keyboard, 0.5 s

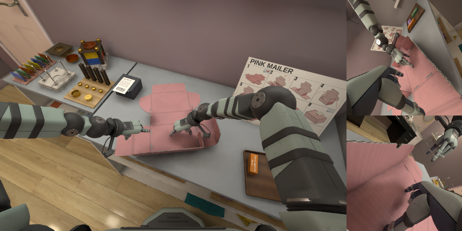R 35 699 390, -2 100 8, -100 -1 -9, 60, tips 13 -11 102, 13 86 104, 5 37 62, -9 34 55. L -151 606 336, 1 97 25, -94 9 -33, 60, tips 12 10 103, 13 -88 104, 5 -36 62, -8 -34 56. Base. Head 0 54. Camera 711, 0 81 58, 100 0 0

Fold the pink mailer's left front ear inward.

R> x15 L> a41 s99 k2 q8 j3
